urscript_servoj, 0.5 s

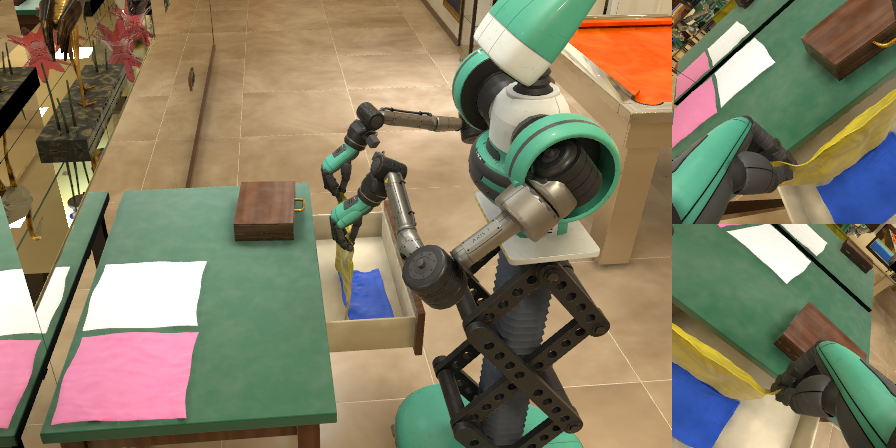R joints -18 46 15 130 46 -76 17, 370 -313 914, -12 5 -99, 99 9 -12, 0, tips 13 48 124, 22 52 126, 2 46 124, -12 47 121, -28 49 110. L joints 53 12 -78 108 23 -94 79, 367 -108 906, -12 -6 -99, -99 10 11, 0, tips 13 -45 124, 23 -51 126, 2 -51 127, -13 -47 122, -28 -49 109. Torso joints 316. Base. Camera 530 1249 1806, -8 -84 -53, -100 9 0
servoj([-0.3069, 0.8113, 0.2534, 2.2715, 0.8034, -1.3318, 0.2907]) # right
rq_move(255) # right
set_thumb([0.013, 0.048, 0.124]) # right
set_index([0.022, 0.052, 0.126]) # right
set_middle([0.002, 0.046, 0.124]) # right
set_ring([-0.012, 0.047, 0.121]) # right
set_little([-0.028, 0.049, 0.110]) # right
servoj([0.9248, 0.2052, -1.3625, 1.8896, 0.3994, -1.6385, 1.3830]) # left
rq_move(255) # left
set_thumb([0.013, -0.045, 0.124]) # left
set_index([0.023, -0.051, 0.126]) # left
set_middle([0.002, -0.051, 0.127]) # left
set_ring([-0.013, -0.047, 0.122]) # left
set_little([-0.028, -0.049, 0.109]) # left
set_torso([0.316])
set_base([0.000, 0.000, 0.0000])

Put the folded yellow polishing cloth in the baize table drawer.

servoj([-0.4489, 0.7581, 0.2574, 2.2721, 0.7409, -1.2515, 0.2517]) # right
set_thumb([0.020, 0.081, 0.105]) # right
set_index([0.018, 0.028, 0.115]) # right
set_middle([0.005, 0.038, 0.119]) # right
set_ring([-0.012, 0.047, 0.122]) # right
servoj([0.8486, 0.2186, -1.4275, 1.8824, 0.3474, -1.5890, 1.4291]) # left
set_thumb([0.020, -0.081, 0.105]) # left
set_index([0.019, -0.030, 0.115]) # left
set_middle([0.005, -0.039, 0.120]) # left
set_base([0.000, 0.000, -0.0001])
